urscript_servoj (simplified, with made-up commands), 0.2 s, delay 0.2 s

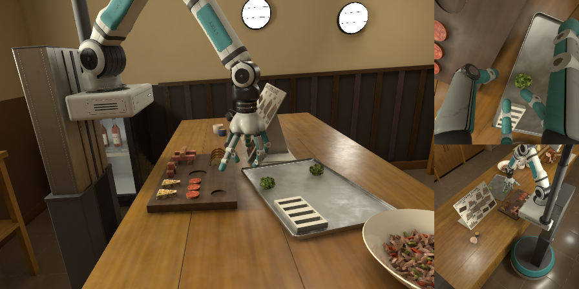R joints 22 38 111 0 31 4, 513 -182 101, -1 0 -100, 90 -43 -1, 54, tips 0 -35 146, 110 -36 132, 20 28 147, -21 28 146, -112 -37 130. Torso joints 878. Base. Camera 426 -957 402, 0 95 -30, 100 -2 -7
servoj([0.3830, 0.6614, 1.9423, -0.0027, 0.5423, 0.0621])
rq_move(168)
set_thumb([0.000, -0.035, 0.146])
set_index([0.110, -0.036, 0.132])
set_middle([0.020, 0.028, 0.147])
set_ring([-0.021, 0.028, 0.146])
set_little([-0.112, -0.037, 0.130])
set_torso([0.878])
set_base([0.000, 0.000, 0.0000])

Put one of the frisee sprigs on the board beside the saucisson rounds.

servoj([0.3535, 0.7810, 1.7529, -0.0025, 0.6074, 0.2217])
rq_move(164)
set_thumb([0.000, -0.036, 0.146])
set_index([0.114, -0.037, 0.128])
set_middle([0.021, 0.029, 0.147])
set_ring([-0.022, 0.029, 0.146])
set_little([-0.113, -0.036, 0.129])
set_base([0.000, 0.000, -0.0005])
